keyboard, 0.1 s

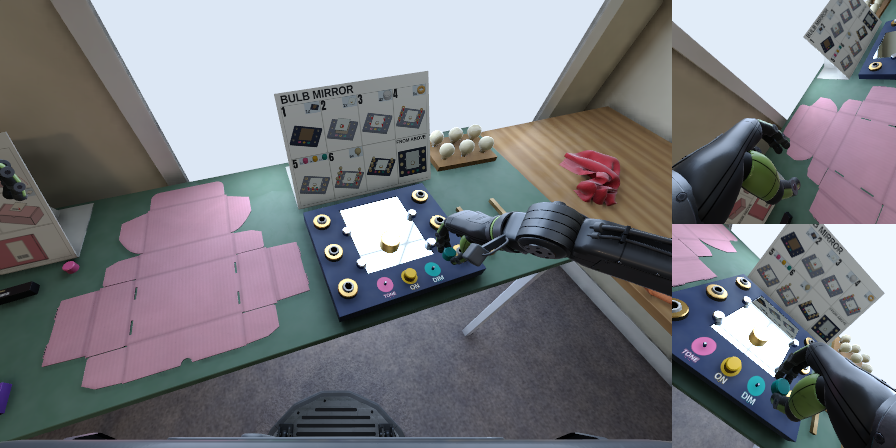R 244 514 328, 1 100 -1, -40 1 92, 18, tips 16 29 124, 23 63 125, 6 62 125, -10 43 56, -22 41 51. L -485 300 267, 0 100 1, -19 1 -98, 45, tips 15 -17 124, 24 -77 125, 6 -77 125, -10 -40 66, -22 -39 59. Base. Head 0 52. Camera 610, 0 78 62, 100 0 0

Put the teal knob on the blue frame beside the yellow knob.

R> a7 f7 s2 x15 thumb 0 -4 1 index 1 2 1 middle -1 2 1
